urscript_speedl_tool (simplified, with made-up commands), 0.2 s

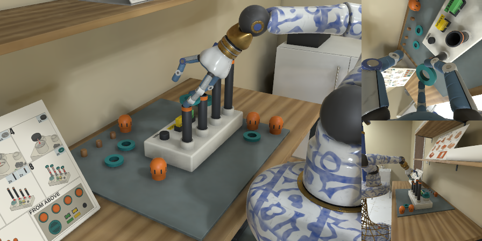R 14 385 948, -63 76 12, 64 61 -47, 67, tips 0 -51 147, 11 8 146, -52 30 147. Base. Camera 1433, -1 45 89, 100 2 0

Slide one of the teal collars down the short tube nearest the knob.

speedl(in_tool([0.035, -0.026, 0.041, -0.01, -0.01, 0.06]), a=5)
rq_move(162)
set_thumb([0.000, 0.000, 0.000])
set_index([0.000, 0.000, 0.000])
set_middle([0.000, 0.000, 0.000])
set_base([0.000, 0.000, 0.00])
